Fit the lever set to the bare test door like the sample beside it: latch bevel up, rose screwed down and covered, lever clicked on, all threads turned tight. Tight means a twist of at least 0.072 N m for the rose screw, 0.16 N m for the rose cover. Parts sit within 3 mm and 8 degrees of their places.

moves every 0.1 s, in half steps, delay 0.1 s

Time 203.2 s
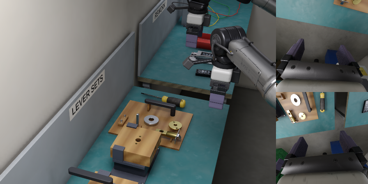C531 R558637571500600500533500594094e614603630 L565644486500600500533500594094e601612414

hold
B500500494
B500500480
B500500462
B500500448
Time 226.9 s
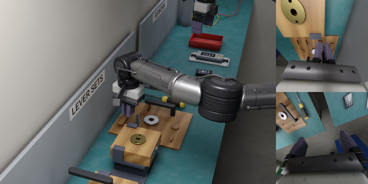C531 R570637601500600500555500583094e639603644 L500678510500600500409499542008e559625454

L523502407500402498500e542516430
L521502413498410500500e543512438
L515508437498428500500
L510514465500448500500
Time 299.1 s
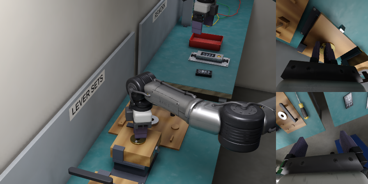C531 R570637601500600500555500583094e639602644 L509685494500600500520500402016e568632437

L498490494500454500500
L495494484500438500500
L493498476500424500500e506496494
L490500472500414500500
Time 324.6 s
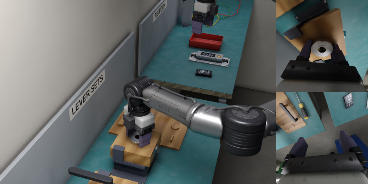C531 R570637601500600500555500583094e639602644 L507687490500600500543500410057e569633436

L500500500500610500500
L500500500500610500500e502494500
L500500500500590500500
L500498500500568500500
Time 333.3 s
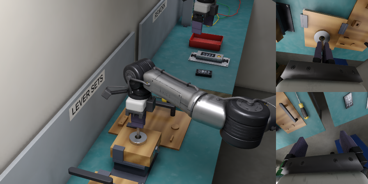C531 R570637601500600500555500583094e639603644 L507673490500600500533500594007e569629437

L500510500
hold
hold
L500512500
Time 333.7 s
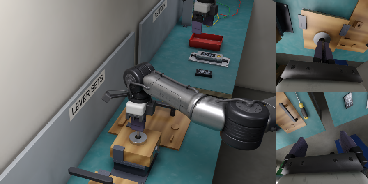C531 R570637601500600500555500583094e639603644 L507675490500600500533500594007e569629436

L500524500
L500528500
L500526500
L500522500
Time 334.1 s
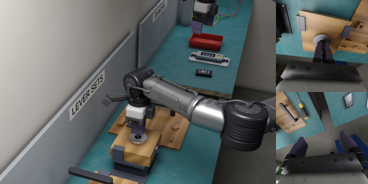C531 R570637601500600500555500583094e639603644 L507680490500600500533500594007e569631436

L500516500500500500515
L500508500
hold
hold
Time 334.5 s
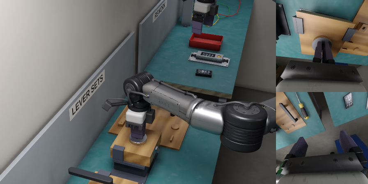C531 R570637601500600500555500583094e639603644 L507683490500600500533500594007e569631436

hold
hold
hold
hold
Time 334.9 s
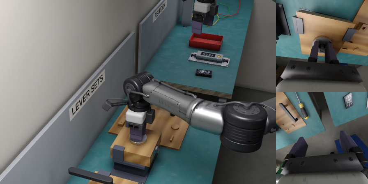C531 R570637601500600500555500583094e639603644 L507683490500600500533500594022e569631436

L500480502e502490500
L502460506500500500520e500486502
L513462527e498484506
L527476553500502500500e493486512
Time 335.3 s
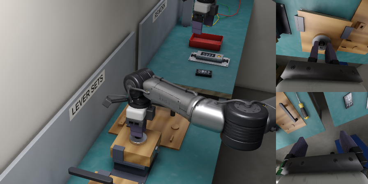C531 R570637601500600500555500583094e639603644 L508678491500600500533500594022e569629437

L540488576e487484521
L545498588e482484529
L547502590e480484533
L547500590e476482541
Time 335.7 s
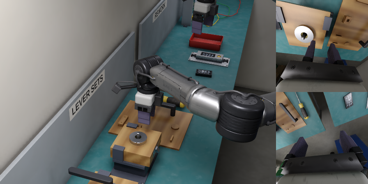C531 R570637601500600500555500583094e639603644 L516676507500600500534500594042e565625443

L547498590e476478545
L547500590e475480551
L547500590e475480555
L547500590502502500500e477476559
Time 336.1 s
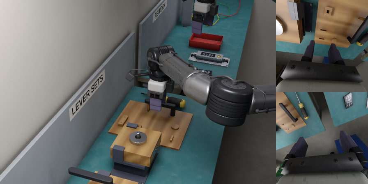C531 R570637601500600500555500583094e639603644 L527676527500600500534500594042e559621454

L547500590
L547502588
L545510588
L542520582
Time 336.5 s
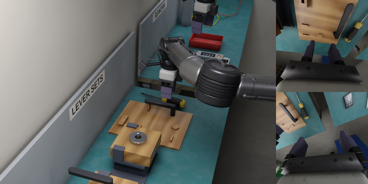C531 R570637601500600500555500583094e639603644 L537676546500600500534500594042e555617469

L531546558e485502559
L518568531e488516537
L507566510
L502548502
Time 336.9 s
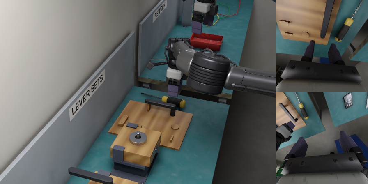C531 R570637601500600500555500583094e639603644 L543687557500600500534500594042e552620479

L500524500
L500508500
hold
hold
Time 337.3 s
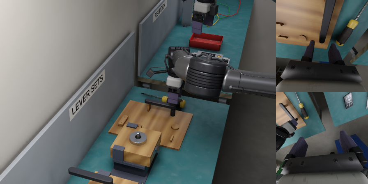C531 R570637601500600500555500583094e639603644 L543692557500600500534500594042e551622479

L498520500500500500490
L498542500
L500552500
L500548500
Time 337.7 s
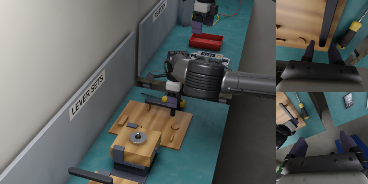C531 R570637601500600500555500583094e639603644 L543699557500600500534500594033e550625480

L498538500
L498524500
L500510500
hold
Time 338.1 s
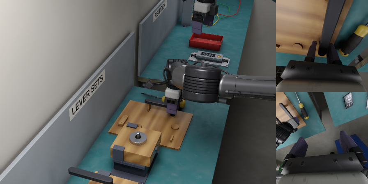C531 R570637601500600500555500583094e639603644 L543704557500600500534500594032e550628481

hold
L500500500498500500468
hold
L500500500500500500500
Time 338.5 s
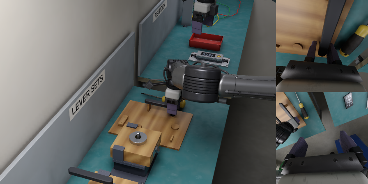C531 R570637601500600500555500583094e639603644 L543705557500600500534500594032e550628481

hold
hold
hold
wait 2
L500488500
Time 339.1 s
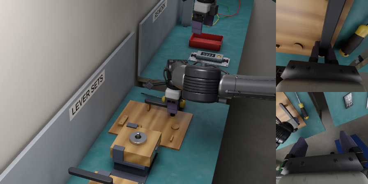C531 R570637601500600500555500583094e639603644 L543705557500600500534500594019e550628481

L500478500e502486500
L498472500e504478496
L498470500
L500470500
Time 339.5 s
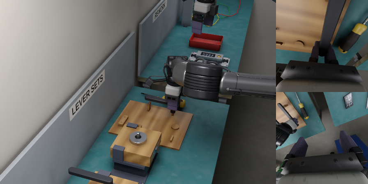C531 R570637601500600500555500583094e639603644 L543699557500600500534500594019e550625481

L500468500
L500454500
L498434498
L496416492
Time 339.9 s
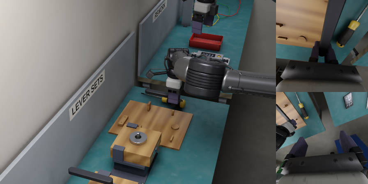C531 R570637601500600500555500583094e639603644 L543689557500600500534500594019e552621478

L489408481e515462473
L475424453e519470451
L460450426e520492433
L453476408e522510423
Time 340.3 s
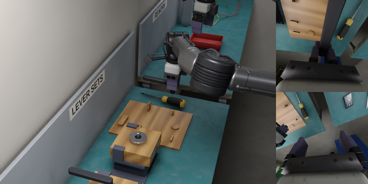C531 R570637601500600500555500583094e639603644 L537673547500600500534500594019e555616468

L451488405e524516423
L451494405e524520429
L451492405500498500500e526518434
L451492405
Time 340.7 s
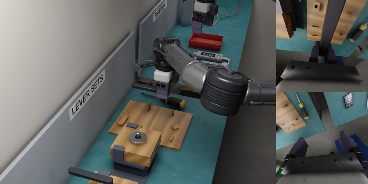C531 R570637601500600500555500583094e639603644 L527671527500600500534500594019e561620452

L451492405
L451494405
L451494407
L451492409
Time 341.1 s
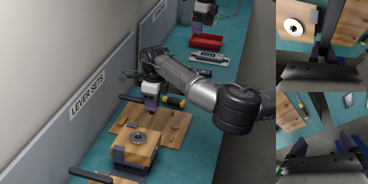C531 R570637601500600500555500583094e639603644 L516670506501600501534499594019e566625441

L453492414498498502500e519508473
L464494430
L475496451
L487498475
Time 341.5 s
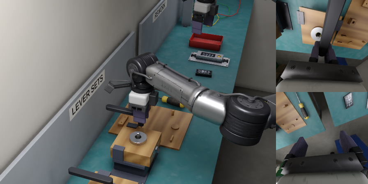C531 R570637601500600500555500583094e639603644 L508669490500600500533500594019e569627437

hold
hold
hold
L500502500
L498506500
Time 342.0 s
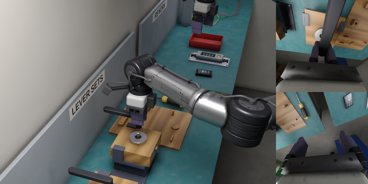C531 R570637601500600500555500583094e639603644 L507669490500600500533500594019e569627436

L498510502
L500510502
L500510500
L500510500
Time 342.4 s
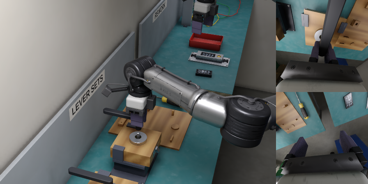C531 R570637601500600500555500583094e639603644 L507671490500600500533500594019e569628437

L500510500
L500510500
L500510500
L500510500
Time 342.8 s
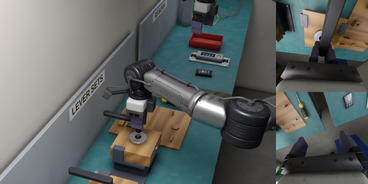C531 R570637601500600500555500583094e639603644 L507673490500600500533500594019e569628436

L500510500
L500510500
L500510500
L500510500
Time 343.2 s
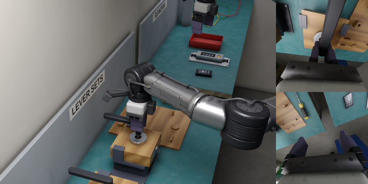C531 R570637601500600500555500583094e639603644 L507675490500600500533500594019e569629436

L498510500
L498510500
L500508502
L500508502
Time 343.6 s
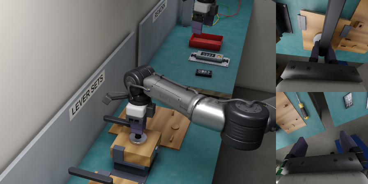C531 R570637601500600500555500583094e639603644 L507678490500600500533500594019e569630436

L500510500
L500512500
L500516500
L502522500
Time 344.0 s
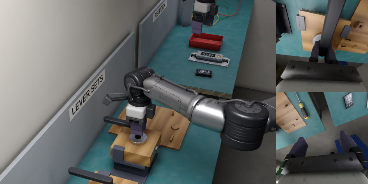C531 R570637601500600500555500583094e639603644 L507678490500600500533500594019e569630436

L502526498
L504530498
L506534498
L504502500500500500500
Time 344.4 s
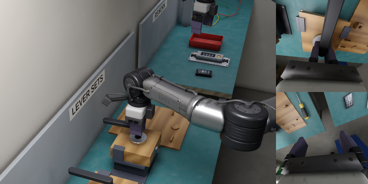C531 R570637601500600500555500583094e639603644 L507679490499600501533499594019e569630436

L506500500498500498500
hold
hold
hold
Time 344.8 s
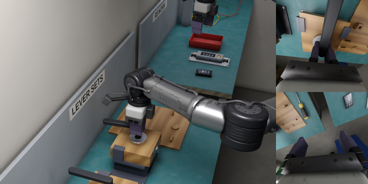C531 R570637601500600500555500583094e639603644 L507679490499600500533500594019e569630436

hold
L504502498
L504506498
L506512498
L506514498
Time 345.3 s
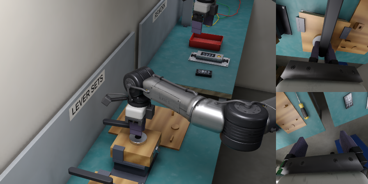C531 R570637601500600500555500583094e639603644 L507679490499600501533500594019e569630436

R502502500 L508518498
L508522498
L508528498
L510532497
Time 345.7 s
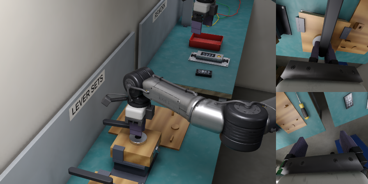C531 R569637601500600500555500583094e639603644 L507679490499600501533499594019e569631436

L510536497
L512540497
L508502500498500498500
hold
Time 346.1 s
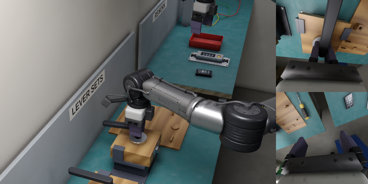C531 R569637601500600500555500583094e639603644 L506681490498600501533500594019e569631436

hold
hold
hold
hold
